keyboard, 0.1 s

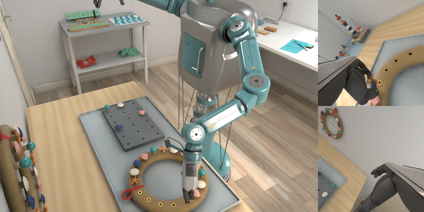R -225 285 1232, 0 100 0, -89 0 -45, 96, tips 15 -12 123, 21 106 124, 4 106 125. L 97 753 541, 3 100 4, 6 -4 100, 3, tips 18 -33 107, 18 -58 108, 7 -44 63. Base. Camera 820, 0 57 82, 100 0 0

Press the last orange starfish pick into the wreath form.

L> a1 f1 x3
